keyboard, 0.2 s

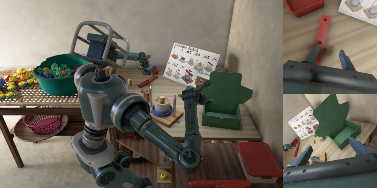R 293 694 1071, 47 48 74, 72 28 -63, 110. L 32 901 1704, 27 91 33, 78 0 -63, 59. Base. Camera 986, -2 53 85, 100 4 0

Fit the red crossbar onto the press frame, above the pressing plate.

L> a13 f24 w32 i1 e1
